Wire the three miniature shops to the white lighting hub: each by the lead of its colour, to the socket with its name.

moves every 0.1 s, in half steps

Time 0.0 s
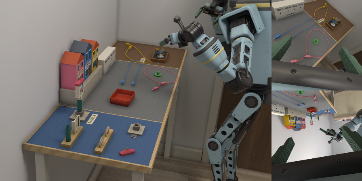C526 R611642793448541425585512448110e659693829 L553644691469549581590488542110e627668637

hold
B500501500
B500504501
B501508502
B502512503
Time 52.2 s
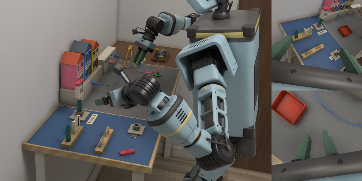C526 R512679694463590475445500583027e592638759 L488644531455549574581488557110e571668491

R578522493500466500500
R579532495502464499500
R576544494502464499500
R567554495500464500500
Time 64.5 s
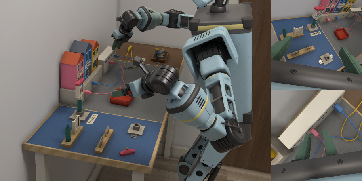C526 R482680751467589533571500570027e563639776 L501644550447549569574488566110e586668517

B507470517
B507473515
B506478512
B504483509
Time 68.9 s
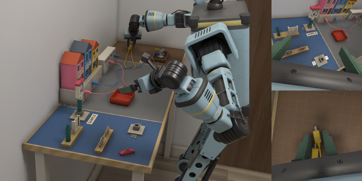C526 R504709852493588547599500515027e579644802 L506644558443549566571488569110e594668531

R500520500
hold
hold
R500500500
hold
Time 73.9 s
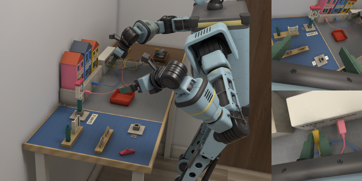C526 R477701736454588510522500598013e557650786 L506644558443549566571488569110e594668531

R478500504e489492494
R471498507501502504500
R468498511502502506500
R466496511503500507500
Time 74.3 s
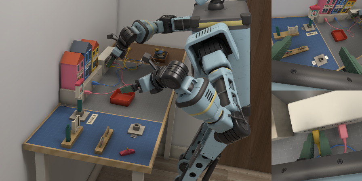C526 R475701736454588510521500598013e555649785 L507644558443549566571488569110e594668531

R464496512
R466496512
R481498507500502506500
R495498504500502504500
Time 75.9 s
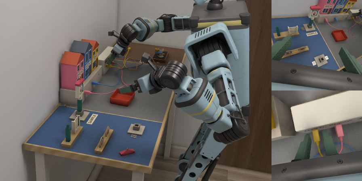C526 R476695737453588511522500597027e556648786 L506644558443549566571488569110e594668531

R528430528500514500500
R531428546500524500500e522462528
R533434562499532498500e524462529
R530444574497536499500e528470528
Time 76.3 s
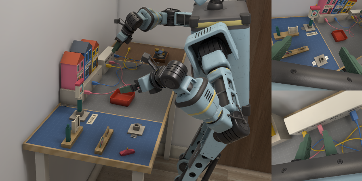C526 R482682746455588518538500593027e560641792 L506644558443549566571488569110e594668531

R528458581499536498500e532478526
R525466585500536500500e534480525
R524474587500536500500
R523480590500536500500
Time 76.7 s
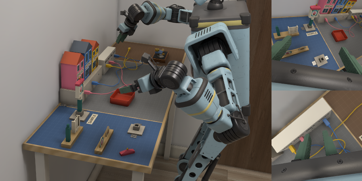C526 R488674767463588530564500577027e568637797 L506644558443549566571488569110e594668531

R521484591500536500500
R523492594500536500500
R521496595500536500500
R520500593500536500500
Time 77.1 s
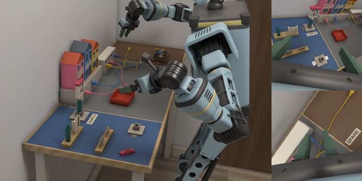C526 R493672787473588539582501557027e575635801 L506644558443549566571488569110e594668531

R519508591500536500500e522492511
R520512593500538500500
R519516591500536500500
R518522590500536500500
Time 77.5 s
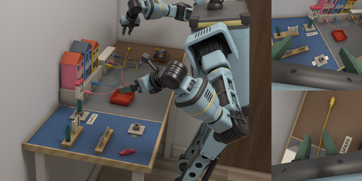C526 R497675807484588544595501532027e579635803 L506644558443549566571488569110e594668531

R517528586500536500500
R516534584500536500500
R516540582500536500500
R515552576500534500500e490510496
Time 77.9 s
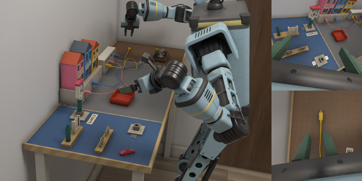C526 R500683825497589546600500505027e579637803 L506644558443549566571488569110e594668531

R515560569502532499500e486512493
R513562559503524501500
R510560546501514502500
R504550526500506500500
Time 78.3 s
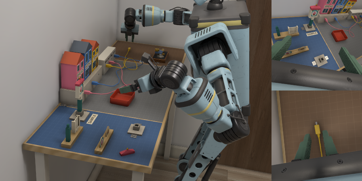C526 R502696837505588547599500489027e576640801 L506644558443549566571488569110e594668531

R501536514
R502518506
hold
hold
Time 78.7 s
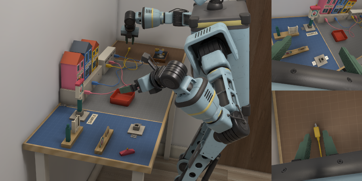C526 R503700838505588547599500489027e576642801 L506644558443549566571488569110e594668531

hold
R499514507500502500500
R499528513
R499534513500502500500
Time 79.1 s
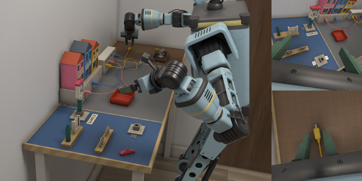C526 R502704840505588547599500488027e575644800 L506644558443549566571488569110e594668531

R499530513
R499526509
R499524503
R500522500
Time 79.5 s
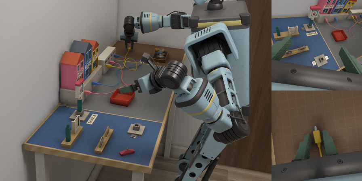C526 R502709841506588547599500488027e573646798 L506644558443549566571488569110e594668531

R500518500
R501510502
R500504500
hold
hold
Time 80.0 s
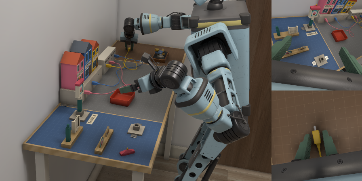C526 R502711841505588547599500488027e573647798 L506644558443549566571488569110e594668531

R500500500500500500473
hold
hold
hold
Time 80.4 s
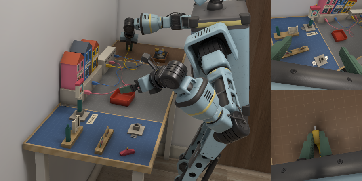C526 R502711841505588547599500488013e573647798 L506644558443549566571488569110e594668531

R499496498
R500480494
R497462486
R495442472500498500500
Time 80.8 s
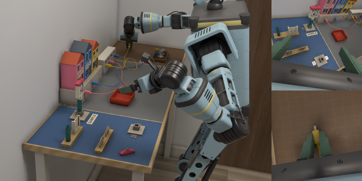C526 R502707840505588547599501488013e574646799 L506644558443549566571488569110e594668531

R493428455499492498500e514468514
R490422437499482498500e517466515
R487426425500476500500e518472512
R486432415498472501500
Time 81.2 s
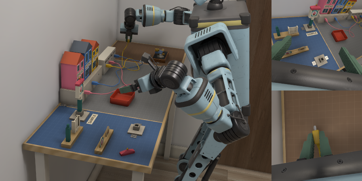C526 R500691827500588548600500500013e577639802 L506644558443549566571488569110e594668531

R485442409497470499500
R486452405499468498500
R484456401500468500500
R483462399500468500500
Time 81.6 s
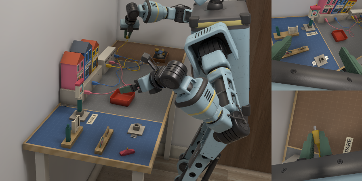C526 R498681809490588546598500520013e578637802 L506644558443549566571488569110e594668531

R483468397499468498500e477490492
R483474393499468498500e471490488
R483478393500468500500e468496485
R482484391500468500500e462500481
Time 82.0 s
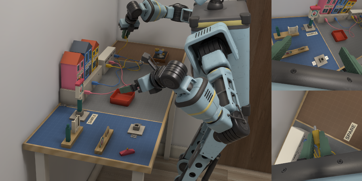C526 R494674784478588542589500546013e572635800 L506644558443549566571488569110e594668531

R482490389498468501500
R482492391498468501500
R482496391499468498500
R482500389500468500500
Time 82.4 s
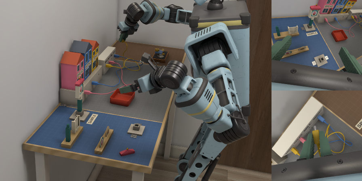C526 R490672760469588535575500566013e562637794 L506644558443549566571488569110e594668531

R480504390500468500500e450502460
R480512392500468500500e451502457
R479516392500468500500e451508453
R479522392500468500500e451514448
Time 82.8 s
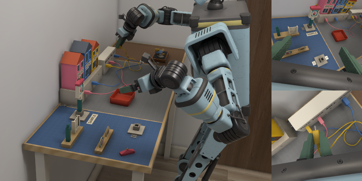C526 R486674737462588527557500582013e551638784 L506644558443549566571488569110e594668531

R477526393500468500500e455514447
R476536396500468500500e459518445
R473544401498468501500e466522447
R471558412498470501500e471528449
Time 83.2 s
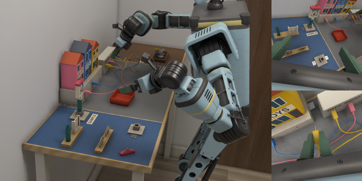C526 R481681714457588517536500593013e542642772 L506644558443549566571488569110e594668531

R470566424500474500500
R472572446500482500500
R476568467501490502500
R481554486
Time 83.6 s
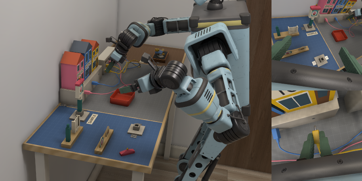C526 R475696701455588511523500597013e538649763 L506644558443549566571488569110e594668531

R488538496
R494518500
R498506501
hold
hold
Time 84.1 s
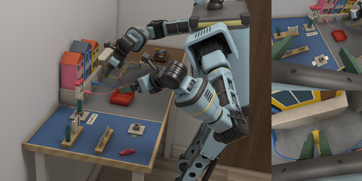C526 R473701701454588511522500597013e538652761 L506644558443549566571488569110e594668531

R497500503500498500500
R492500507
R491500510
R491500510
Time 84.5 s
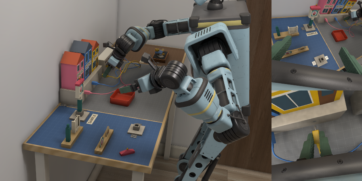C526 R472701702454588510521500598013e539651762 L506644558443549566571488569110e594668531

R490500506
R488498503
R487498501
R484500504
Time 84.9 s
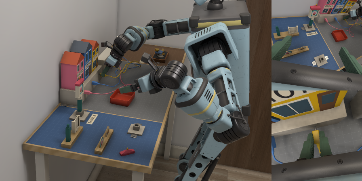C526 R469701703454588510521500598013e538651761 L506644558443549566571488569110e594668531

R479500506499500503500e497492497
R469500508500500504500
R463500510502500506500
R461500511503500507500
